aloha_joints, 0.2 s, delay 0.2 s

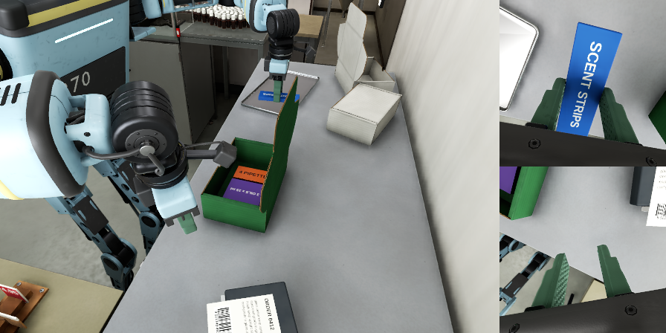R joints 119 48 -99 88 106 -83 -6, 532 -265 202, 0 19 -98, 71 -69 -14, 34. L joints 113 54 -101 97 93 -83 55, 499 315 134, 0 0 -100, 20 -98 0, 39. Torso joints 477. Base. Camera 756 -536 600, -29 70 -65, 92 39 1
[1.975, 0.935, -1.768, 1.702, 1.618, -1.455, 0.959, 0.36, 2.068, 0.835, -1.729, 1.541, 1.858, -1.445, -0.105, 0.31, 0.477, 0.000, 0.000, 0.000]

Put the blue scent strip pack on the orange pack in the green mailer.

[1.960, 0.662, -1.749, 1.668, 1.632, -1.441, 1.100, 0.33, 2.070, 0.837, -1.728, 1.543, 1.858, -1.445, -0.105, 0.31, 0.477, 0.000, 0.000, 0.000]
